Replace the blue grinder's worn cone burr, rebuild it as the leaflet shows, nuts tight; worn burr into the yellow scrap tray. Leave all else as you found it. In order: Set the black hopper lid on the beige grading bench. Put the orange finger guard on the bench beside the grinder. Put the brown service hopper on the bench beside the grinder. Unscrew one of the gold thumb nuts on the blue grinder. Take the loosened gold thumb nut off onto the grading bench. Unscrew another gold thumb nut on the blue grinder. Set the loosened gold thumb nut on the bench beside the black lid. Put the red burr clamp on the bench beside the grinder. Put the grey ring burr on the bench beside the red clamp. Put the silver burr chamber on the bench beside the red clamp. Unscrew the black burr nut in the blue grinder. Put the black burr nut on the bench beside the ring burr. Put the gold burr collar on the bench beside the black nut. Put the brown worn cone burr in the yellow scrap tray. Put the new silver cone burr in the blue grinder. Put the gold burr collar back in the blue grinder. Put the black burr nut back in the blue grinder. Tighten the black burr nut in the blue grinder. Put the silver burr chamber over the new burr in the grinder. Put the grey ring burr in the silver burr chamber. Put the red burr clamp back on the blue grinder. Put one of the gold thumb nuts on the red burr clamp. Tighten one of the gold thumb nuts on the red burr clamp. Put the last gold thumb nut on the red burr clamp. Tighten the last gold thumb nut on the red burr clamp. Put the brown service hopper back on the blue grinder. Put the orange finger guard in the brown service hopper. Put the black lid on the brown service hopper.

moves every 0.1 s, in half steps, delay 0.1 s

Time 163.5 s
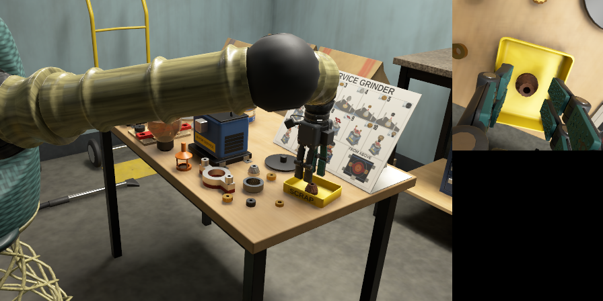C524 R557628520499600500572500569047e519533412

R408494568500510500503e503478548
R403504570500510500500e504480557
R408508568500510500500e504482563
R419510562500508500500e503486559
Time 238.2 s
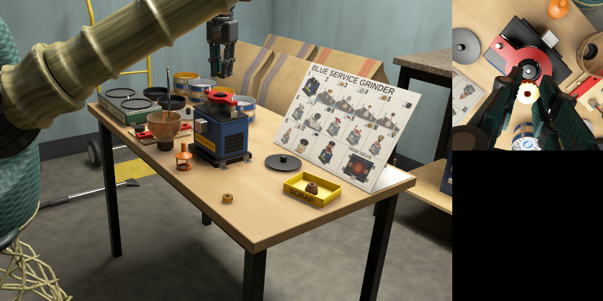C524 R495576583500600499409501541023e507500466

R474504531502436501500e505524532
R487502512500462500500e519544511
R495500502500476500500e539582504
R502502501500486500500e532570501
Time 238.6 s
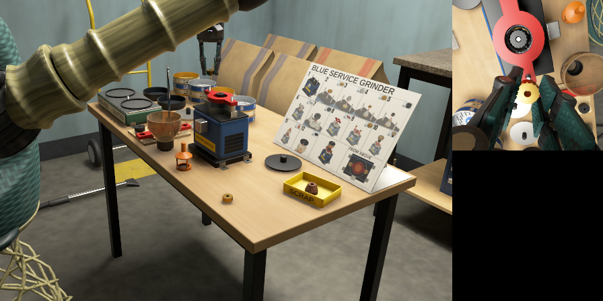C524 R488577592500600500400500492023e508507474

R504502500
hold
hold
R500516500
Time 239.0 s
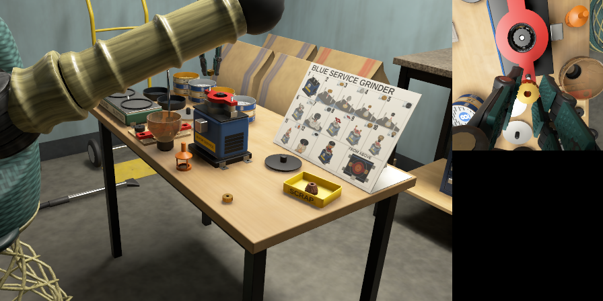C524 R488577592500600500401500485023e512515474

R500534500
R498540499
R498534499e508520501
R500526500
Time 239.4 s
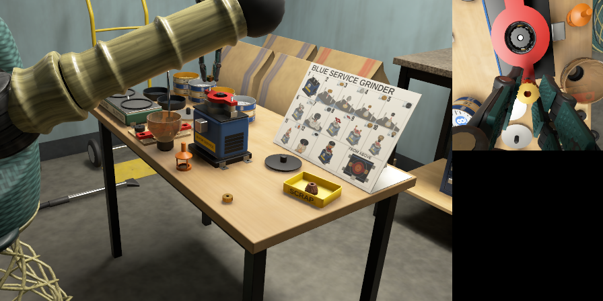C524 R488583592500600500401500485023e513517475

R500522500
R500518500
R498514499
hold
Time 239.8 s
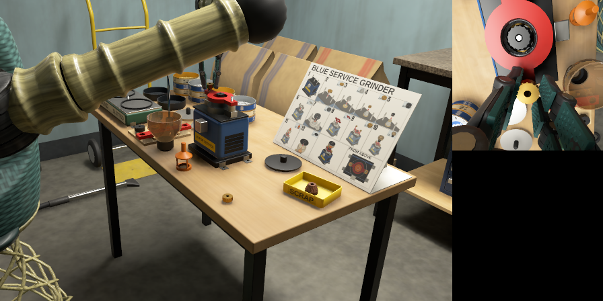C524 R488589592500600500401500485023e514520475

hold
R500506500500528500500
R500506500500560500500e496490500
R500506500500584500500
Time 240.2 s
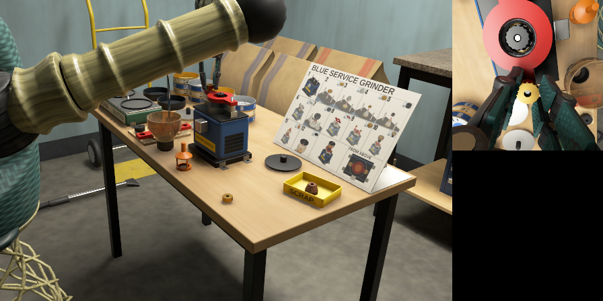C524 R488589592500600500400500493023e514519475

R500506500500598500500e491478501
R500506500500606500500
R500506500500608500500e487472501
R500506500500608500500
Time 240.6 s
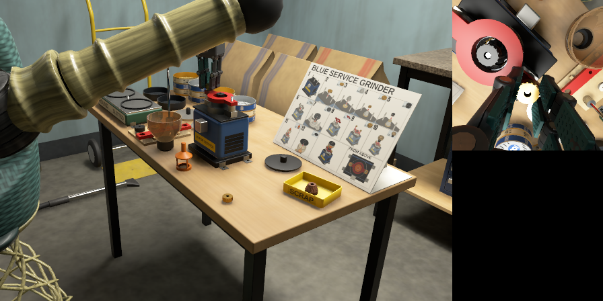C524 R488589592500600500419500559023e512514475

R500506500500608500500e486470503
R500506500500608500500
R500506500500608500500e483468504
R500506500500608500500
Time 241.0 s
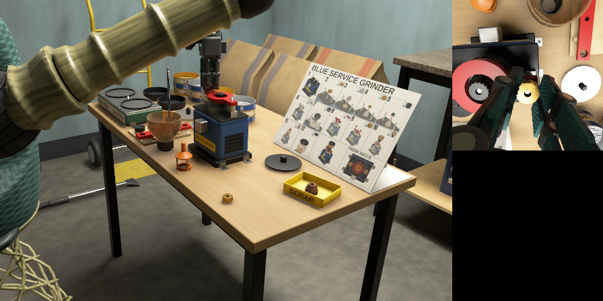C524 R488589592500600500486500599023e508507476

R500506500500608500500e478466507
R500506500500608500500
R500506500498608499500e475464510
R500506500498610499500
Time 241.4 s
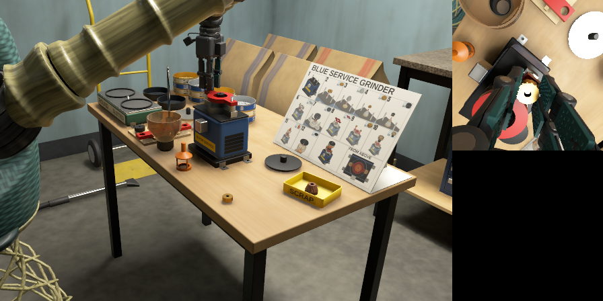C524 R488589592500600501562500579023e504500477

R500506500500612500500e468458511
R500508500500612500500
R500508500498612499500e462458516
R500508500498612499500e459458519
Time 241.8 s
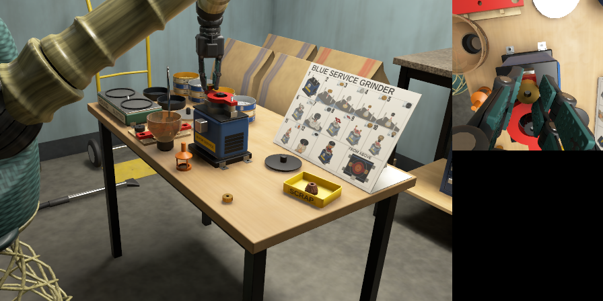C524 R488589592500600501600500508023e497491479

R500508500498614499500e454454521
R500508500500614500500e450452524
R500508500500614500500e446454525
R500508500498612499500e442456529
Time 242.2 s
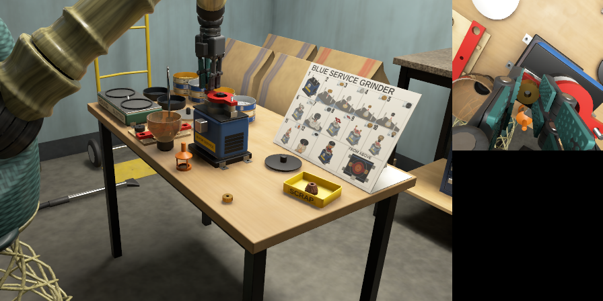C524 R488589592500600501572501431023e487481483

R500508500498612499500e437456532
R502508501498614499500e431456536
R502508501498614499500e428460539
R502508501498614499500e425464540
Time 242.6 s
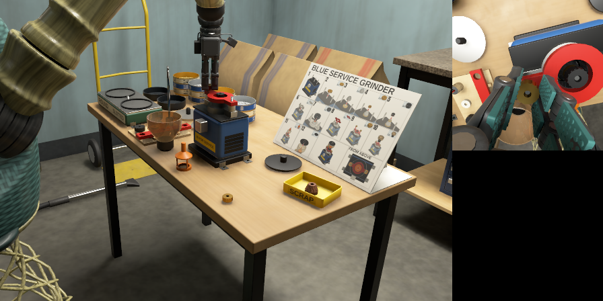C524 R488589592499600501496501400023e475471489

R502510501499614497500e422468543
R502510501499614497500e419472546
R502510501499612497500e417476550
R503510499498612499500e415482551
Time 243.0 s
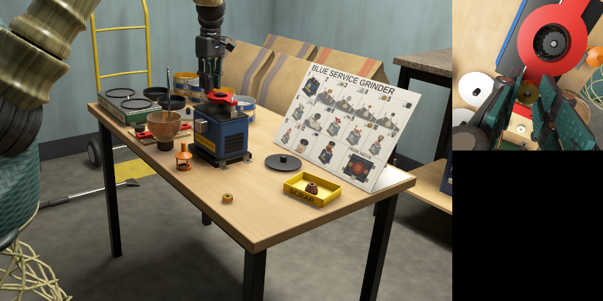C524 R488589592499600501422500437023e459464497

R503510499498614499500e413488555
R503510499497606497500e416494554
R503510499497588497500e408500562
R503510499499560497500e425504553
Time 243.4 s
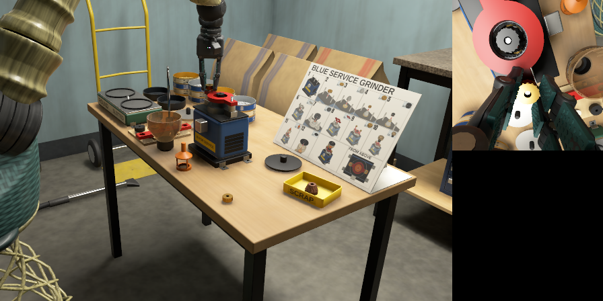C524 R488589592499600501401499514023e442461506

R503510499499530497500
R503510499498496499510
R503510499498462499500
R503510499498432499500
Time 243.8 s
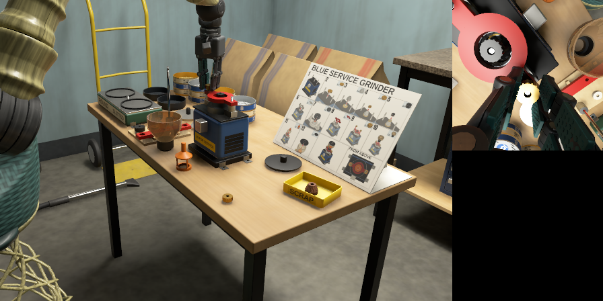C524 R488589592500600501407500537023e433461512

R499502502500406500500e569502460
R499498502500392500500
R501498498502388501500e583510450
R498498499501388503500
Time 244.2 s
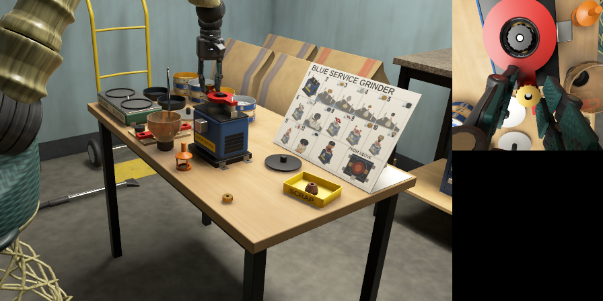C524 R489590592500600500403500474033e445462505

R498498499500388500500e583522454
R500500500500388500500
R500500500499390502500
R499498502499390502500e576536462
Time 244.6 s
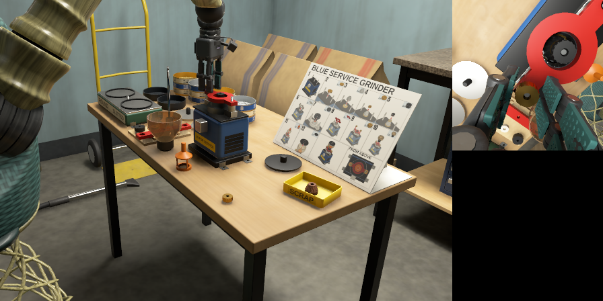C524 R488590592500600500456500410033e463466495

R499498502500390500500
R500500500502388501500e570542467
R498500499502388501500
R498500499500388500500e562548472
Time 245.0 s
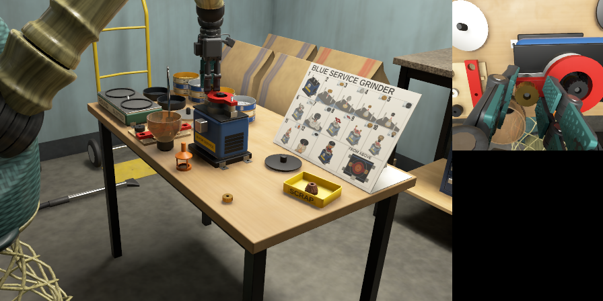C524 R488590592500600500538500407033e478474487

R498500499498390499500
R499500502499388502500e553550479
R499500502499388502500e552550481
R500500500500388500500
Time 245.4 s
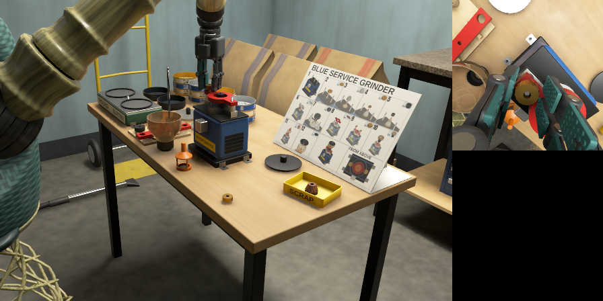C524 R488590592500600500594500467033e490484482

R500500500500388500500e540546485
R498500499500390500500
R498500499500392500500e534544489
R498500499500392500500
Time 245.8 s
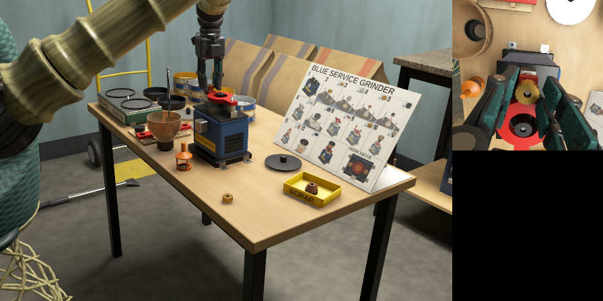C524 R488590592500600500588500548033e499494479

R497500501500394500500e528542493
R499500502500394500500
R500500500500394500500e524540494
R498500499500394500500
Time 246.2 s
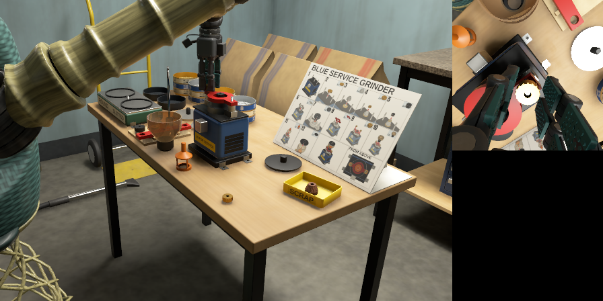C524 R488590592500600500526500597033e505503477

R498500499500394500500e518536496
R497500501500394500500
R500500500498394499500e516534497
R500500500498394499500
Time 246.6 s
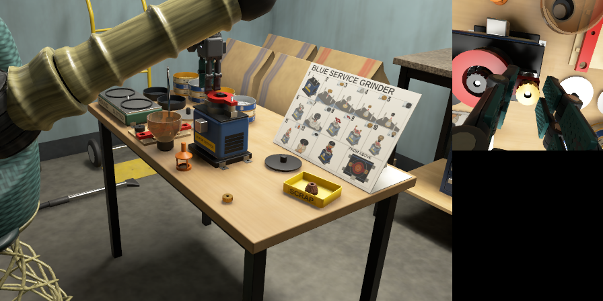C524 R488590592500600500448500586033e509510476

R500500500500394500500e516534497
R498500499500394500500
R498500499500408500500e511526500
R497500501500424500500
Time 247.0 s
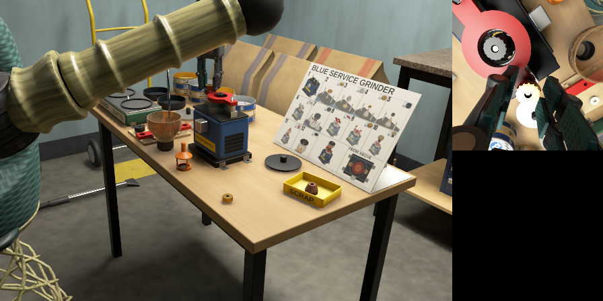C524 R488590592500600500403500523033e513517475

R500500500500454500500
R500500500500482500500
hold
hold
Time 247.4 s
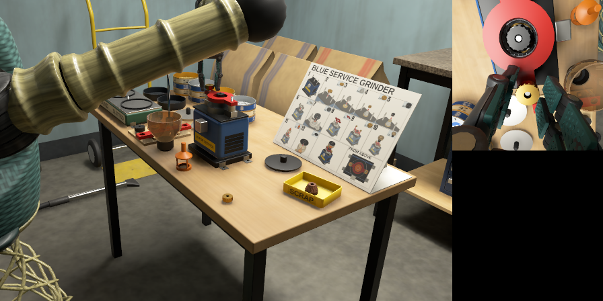C524 R488590592500600501401500485033e514519475

R498500499500506500487
R498498499500516500500e499500502
R500498500500538500500
R499498502500562500500e495488502
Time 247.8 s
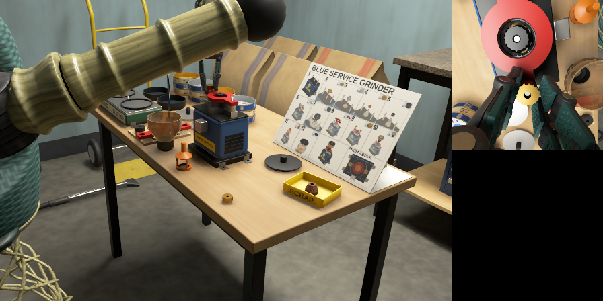C524 R488590592500600501400500491024e514519475

R499498502500584500500
R500500500500596500500e489472502
R500500500500602500500
R500500500500604500500e486470503
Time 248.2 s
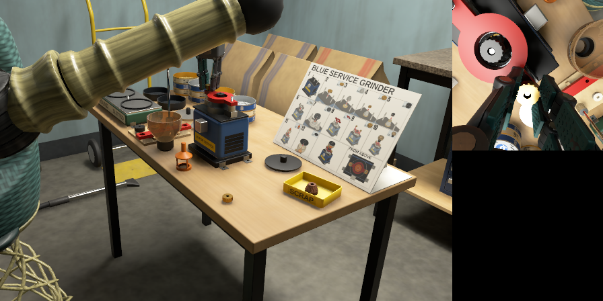C524 R488590592500600500412500547024e512515475

R500500500500604500500
R500500500500606500500e484470503
R502500501500606500500
R502500501500608500500e481466506
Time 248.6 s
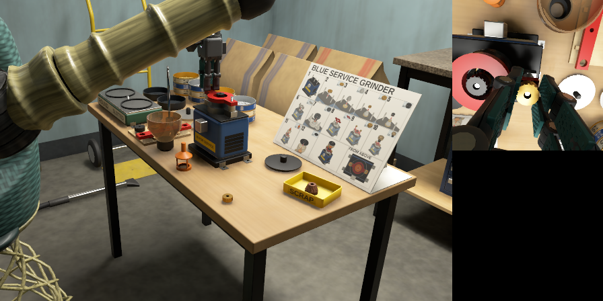C524 R488590592500600500471500596023e509508476

R502500501499608497500
R502500501499608497500e476462508
R501500498498608499500
R501500498500608500500e471460508
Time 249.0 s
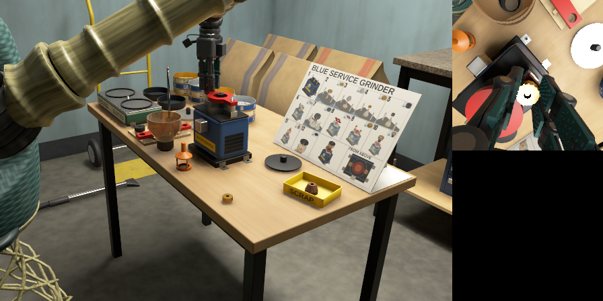C524 R488590592500600500549500587023e504501477

R501500498500608500500
R501500498498608499500e465456513
R501500498498610499500e464456516
R501500498498614499500
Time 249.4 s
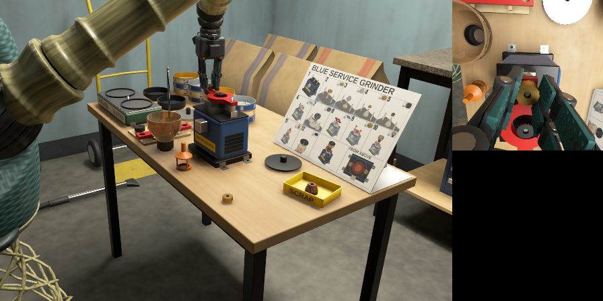C524 R488590592499600501597501524023e498492479

R501502498498614499500e454452521
R501502498498612499500
R501502498498616499500e443452526
R501502498496618499500e438452528
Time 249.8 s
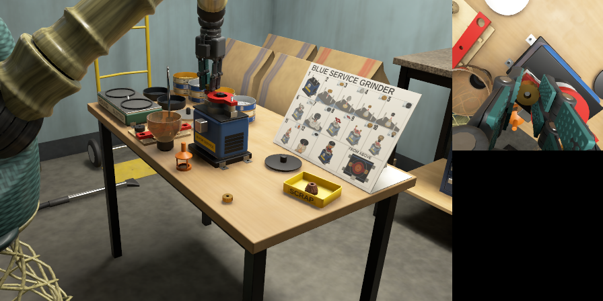C524 R488590592499600501582501443023e488481483

R500502500496620499500e432452532
R500502500499620497500
R500502500499618497500e424456538
R500502500498616499500
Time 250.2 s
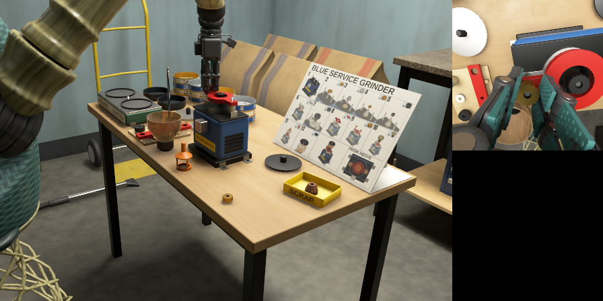C524 R488590592499600501506501400023e474471489

R500502500498618499500e419466544
R500504500496618499500
R500504500496618499500e413476551
R500504500499618497500
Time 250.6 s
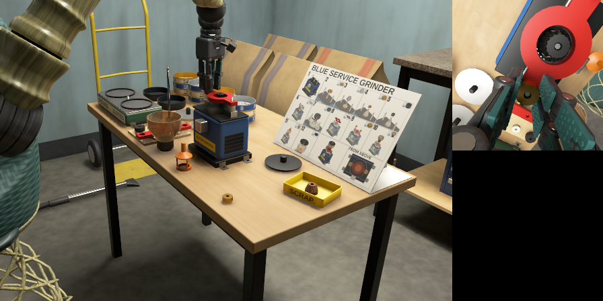C524 R488590592499600501426500432023e458464498

R503504499499618497500e410488552
R502504501497610497500
R502504501497590497500e430500544
R502504501499564497500
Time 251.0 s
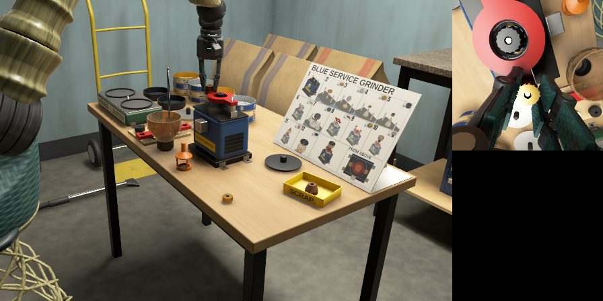C524 R488590592499600501401499512023e440461508

R503504499499530497500
R503504499498494499510
R503504499500460500500
R502502501500430500500
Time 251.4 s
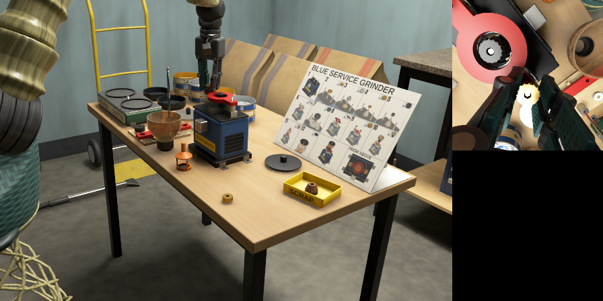C524 R488590592500600500407500537026e434461511

R498498499500406500500e566500461
R497498501500392500500
R500500500502388501500e582512452
R500500500502388501500
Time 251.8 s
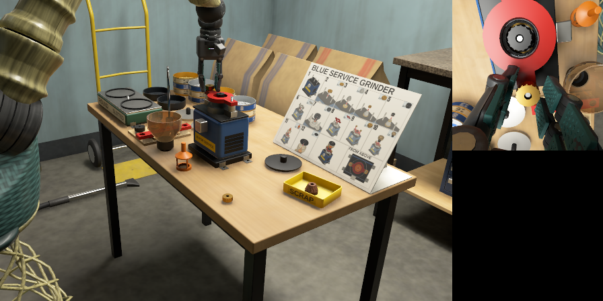C524 R489590592500600500404500474034e447462504

R500498500500388500500e581524454
R497498501500390500500
R499500502499388502500e579534459
R500500500499388502500
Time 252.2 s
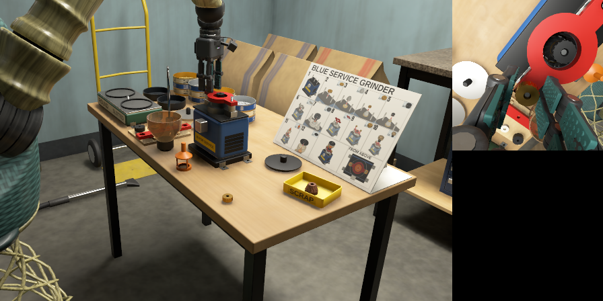C524 R488590592500600500456500410034e464466494

R500500500500390500500e571540465
R498498499500390500500
R498500499499388502500e564546471
R499500502499388502500
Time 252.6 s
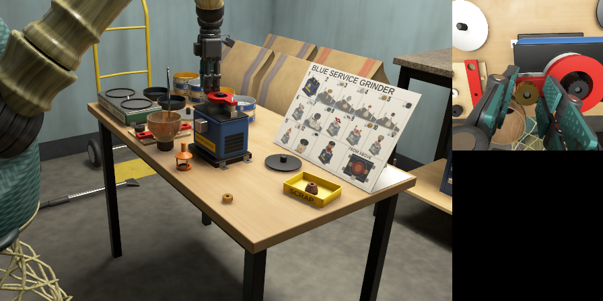C524 R488590592500600500537500407034e479475487

R500500500500388500500e556548476
R498498499500388500500
R498500499500390500500e548548482
R499500502500388500500
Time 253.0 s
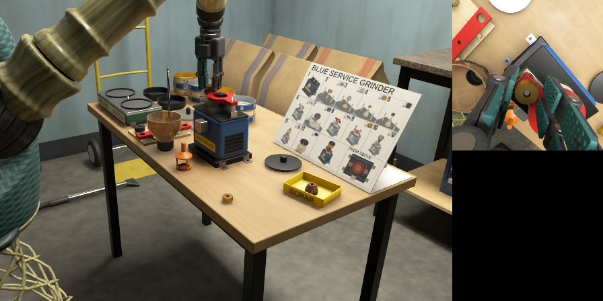C524 R488590592500600500594500467034e491485482

R499502502499388502500e540548485
R498500499499390502500
R498500499500392500500e534544489
R500498500500392500500
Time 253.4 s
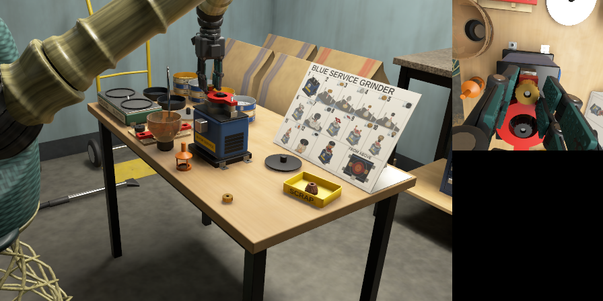C524 R488590592500600500588500548034e500495479

R500500500500394500500e526540493
R500500500500394500500
R498500499500394500500e523540496
R497500501500392500500
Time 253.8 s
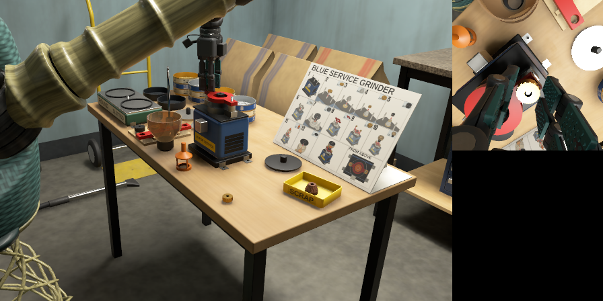C524 R488590592500600500526500597034e506503477

R497500501500394500500e518536496
R497500501500394500500
R500500500500394500500e516534497
R500498500500394500500
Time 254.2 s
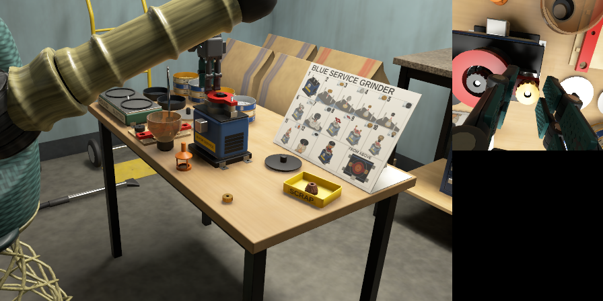C524 R488590592500600500448500585034e510511476

R500500500500394500500e515532499
R498500499500394500500
R498502499498406499500e511528500
R498500499498424499500
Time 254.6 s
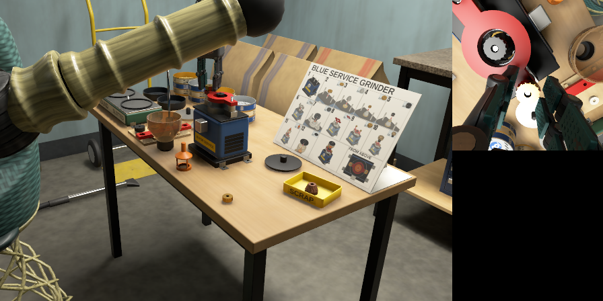C524 R488590592500600500403500522034e513517475

R500500500500456500500
R499498502500484500500
hold
R500500500500500500500
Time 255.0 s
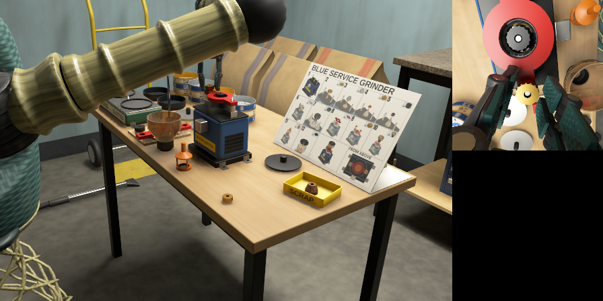C524 R488590592500600500401500485034e514520475

R500500500
R500500500500500500478
R498500499500506500500
R498500499500512500500
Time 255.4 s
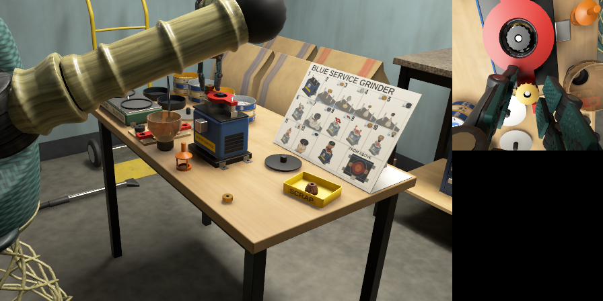C524 R488590592500600500401500485029e514520475

R498500499500532500500e498494499
R498500499500556500500
R500500500500580500500e493482502
R500500500500596500500
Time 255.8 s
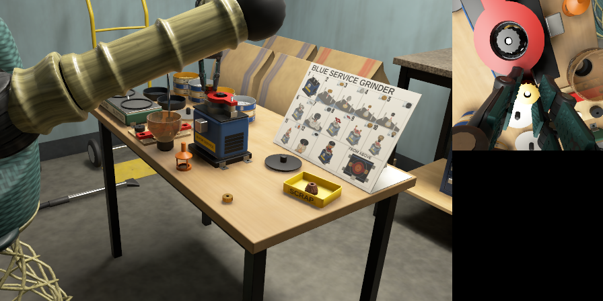C524 R488590592500600500400500510023e513518475

R500500500500604500500e489474502
R500500500500606500500
R500500500500606500500e487470501
R500500500500606500500
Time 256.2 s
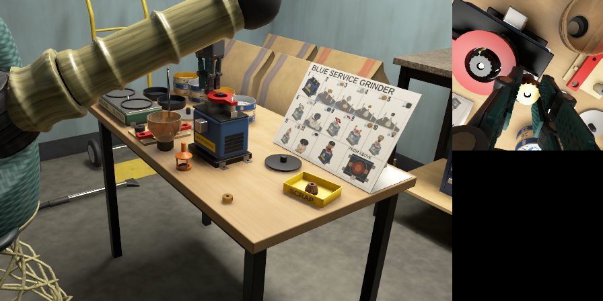C524 R488590592500600500434500575023e511512476

R500500500500606500500e484468503
R500500500500606500500
R500500500500606500500e480466503
R501500498500608500500
